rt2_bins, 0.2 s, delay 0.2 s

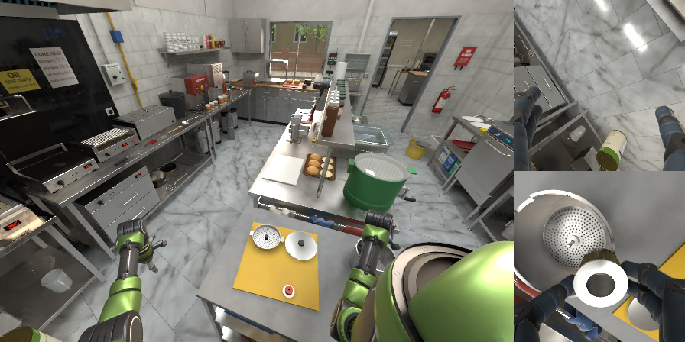R 353 -676 1048, 0 2 -100, -12 99 2, 46, tips 0 -31 144, 12 32 146, -12 32 146. L 727 220 1009, 48 0 -88, -88 0 -48, 126, tips 0 75 145, 12 -74 147, -12 -74 147. Base. Camera 116 -36 1816, 74 -31 -59, -39 -92 0

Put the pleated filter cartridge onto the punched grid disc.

0 127 121 107 128 128 128 191 128 128 128 128 128 128 128 128 128 128 128 128 128 128 128 0 128 128 128 128 128 128 128 128 128 128 128 128
